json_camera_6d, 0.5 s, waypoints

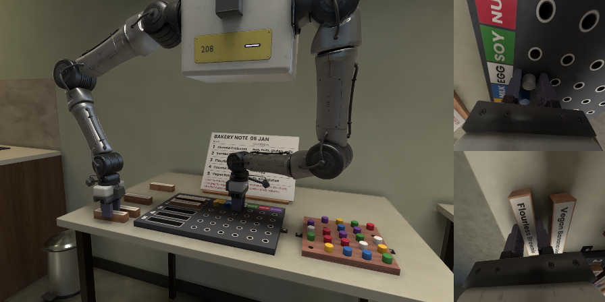R -409 214 847, -2 99 16, 25 -15 96, 24. L 43 209 917, -2 99 16, -32 15 -93, 30. Camera 372, 2 -99 -16
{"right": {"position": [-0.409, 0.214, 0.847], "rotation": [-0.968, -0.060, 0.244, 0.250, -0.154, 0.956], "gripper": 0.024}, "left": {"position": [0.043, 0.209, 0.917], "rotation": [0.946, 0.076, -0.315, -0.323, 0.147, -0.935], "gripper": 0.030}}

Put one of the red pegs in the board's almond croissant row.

{"right": {"position": [-0.405, 0.182, 0.842], "rotation": [-0.968, -0.062, 0.243, 0.250, -0.154, 0.956], "gripper": 0.015}, "left": {"position": [0.054, 0.185, 0.907], "rotation": [0.946, 0.075, -0.316, -0.324, 0.148, -0.934], "gripper": 0.034}}
